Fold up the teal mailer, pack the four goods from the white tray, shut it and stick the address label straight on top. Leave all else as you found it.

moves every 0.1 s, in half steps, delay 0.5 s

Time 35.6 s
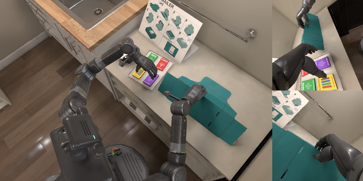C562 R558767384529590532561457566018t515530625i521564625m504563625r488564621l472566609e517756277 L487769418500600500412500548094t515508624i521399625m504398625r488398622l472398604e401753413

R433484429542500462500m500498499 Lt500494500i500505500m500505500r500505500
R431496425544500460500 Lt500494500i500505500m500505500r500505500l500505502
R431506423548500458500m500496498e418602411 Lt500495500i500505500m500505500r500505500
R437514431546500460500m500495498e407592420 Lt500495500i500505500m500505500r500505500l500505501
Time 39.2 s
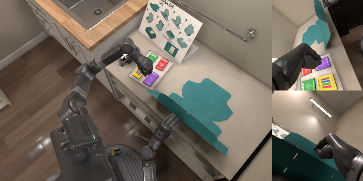C562 R521759345565524572516403518000t513550621i521552625m504556623r488551621l472553609e489790229 L487769418500600500412500548000t515459624i521449626m504450625r488449622l472447609e401753413

Rt501495502i500501501m500498501 B497495513
Rt501497501m500496500 Lm501501499 B494488531
Rt501498501m500495500 B491481549
Rt501501501i499500500m500495500 Li499502499 B489476559
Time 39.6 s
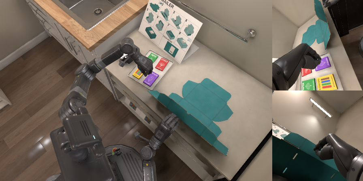C562 R521759345565524572516403518000t512545622i522551626m504560624r488551621l472553609e489790229 L487769418500600500412500548000t514456623i521449626m504451624r488449622l472447609e401753413

Rm500495500 B489475562
Rt501502500m500495500 B490478555
Rt502509496i499493497m500497498 B492483542
Rt504524489i498485493m500494496 B496490523
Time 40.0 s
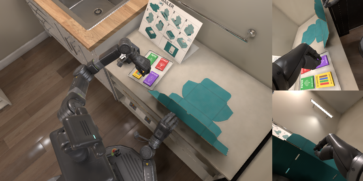C562 R519759348562525574516403519000t513541623i522552626m504559625r488551621l472553609e492790229 L482769419500600500410500545000t515458623i522449626m504450625r488449622l472447609e396753410

Rt505526487i498484492
Rt504516493i500490496m501496498
Rt503505497i501495498m501499499
Rt501497500i499499500m500500501
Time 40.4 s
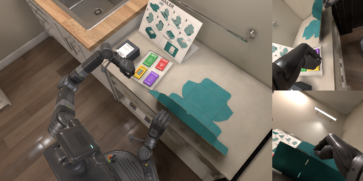C562 R508759351549524584512403521000t513541624i521552626m504552625r488551621l472553609e501790231 L459768415500600501404500529000t515459623i521449625m504451625r488449622l472447609e376753393

Ri500499500 Li500503499
hold
hold
hold
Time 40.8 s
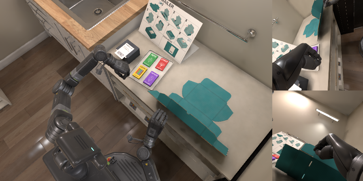C562 R505759353546524586511403522000t513547622i522550625m504552624r488551621l472553609e503790232 L454769415500600500403500525000t515459623i521448625m504451625r488449622l472447609e372753389

R514468501490500510500m500500499e513494515
R526436503479502521500i499498499e536480537 Lt501498499
R536408504471500529500t501502500e563462561
R536406506467500533500e579442579
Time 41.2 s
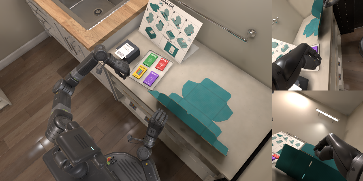C562 R505759353546524586511403522000t513542622i522551626m504552625r488551621l472553609e503790232 L454769414500600500403500525000t515459623i522449625m504451625r488449622l472447609e372753389

R536404508465498533500
R536402508463498534500 Lt500497500i499503499
R526424503471498527500
R510458500485498515500
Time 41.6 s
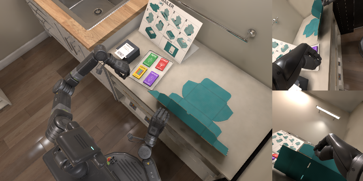C562 R508754353544532584518405527000t513542622i522551626m504552625r488551621l472553609e506789235 L454769415500600500403500525000t515459623i522449625m504451625r488449622l472447609e372753389

hold
R500498496
hold
hold
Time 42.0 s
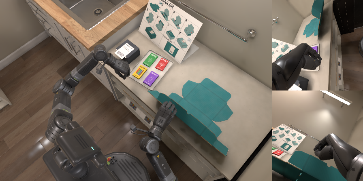C562 R516735355533560573538421548000t513543623i522551626m504553625r488551621l472553609e523772255 L454769415500600500403500525000t515459624i521449625m504451625r488449622l472447609e372753389

R502502500498500500500
R504508504492498498500
R508518510484494497500 Lt501498499
R515528515478492495500
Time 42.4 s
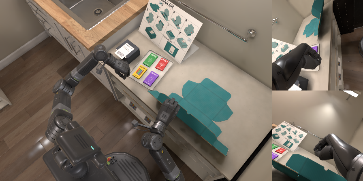C562 R516732354530565570541425552000t513543623i522551626m504553625r488551621l472553609e524771256 L454769415500600500403500525000t515458624i521448626m504451625r488449622l472447609e372753389

R523538519472488495500 Li500503499
R529542519466484495500
R535546517462482496500
R539542512460478498500e530460499
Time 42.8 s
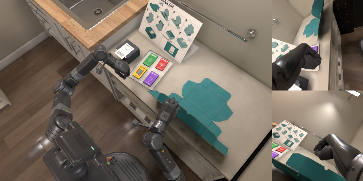C562 R516734355530567568540426555000t513543623i522551626m504553625r488551621l472553609e524771257 L454769415500600500403500525000t515458624i521448626m504451625r488449622l472447609e372753389

R544540506460476502500 Lt500498499
R546530500462474504500
R548522494464472506500
R548510490470470507500e534444489
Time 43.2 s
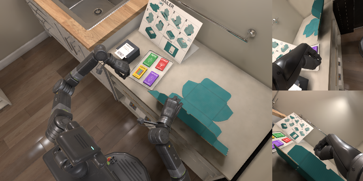C562 R522743359526580554531440574000t513543623i522551626m504553625r488551621l472553609e530764256 L454769415500600500403500525000t515458624i522449626m504451625r488449622l472447609e372753389

R543500486476468507500e533442483
R539490480482466507500e531442479
R539480478490468508500t503517493i499489496m501496498e527444477 Lt501497500i499503499
R537470478496472508500t506530485i498481491m501492496e523448477
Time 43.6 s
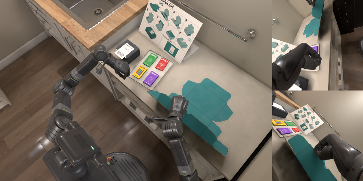C562 R529750360519591537520459589000t513543623i522551626m504553625r488551621l472553609e535758255 L454769415500600500403500525000t515459623i522449626m504451625r488449622l472447609e372753389

R535462481500476508500t507534480i497478489m501490495e521452479
R531458483504480508500t507531481i497479489e517458481
R529458483506484508500e513464481 Li500503499
R525462485508488506500t508529482e509472484
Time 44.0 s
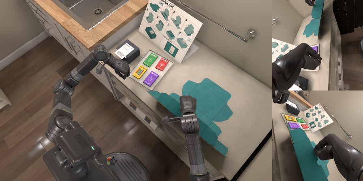C562 R537750357508596525501474597000t513543623i522551626m504553625r488551621l472553609e541747253 L454769415500600500403500525000t515459623i522449626m504451625r488449622l472447609e372753389

R519470487508492504500e505480488
R512480492504494504500t506522488i498485493m500492496e504488494 Lt500498499
Rt504514493i499490496m500494498e502494498
Rt503506497i500495498m500497499
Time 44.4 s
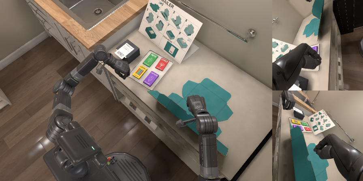C562 R543744354499596526488474596000t512549621i521548625m504553625r488551621l472553609e545738248 L454769415500600500403500525000t515458624i521448626m504451625r488449622l472447609e371753389

Rt502497500i500499500m500499500
Rt501495501i500501500m500501500
Rm500501500
Rm501500500
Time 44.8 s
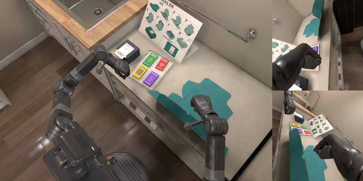C562 R546739352494595530483469594000t512549621i522549625m503553625r488551621l472553609e546733246 L454769415500600500403500525000t515458624i521449626m504451625r488449622l472447609e371753389

R500498498m500499500e491526514
Re483548529 Lt501497499
Re476560539
Re474556541
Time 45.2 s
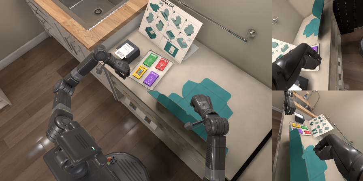C562 R546739352494595530483470594000t512545622i523550625m503554625r488551621l472553609e547733246 L454769415500600500403500525000t515459624i521449626m504451625r488449622l472447609e372753389

Re470554545
Rm501499499e466552549 Lt500498499
Re462546552
Re460542554
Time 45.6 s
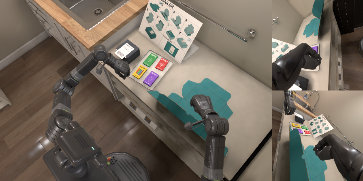C562 R546739352494595530483469594000t512545622i523550625m503554626r488551621l472553609e545737248 L454769415500600500403500525000t515458624i521449626m504451625r488449622l472447609e371753389

Rm500499500e462534550
Ri499499500 Lt501497500
hold
hold
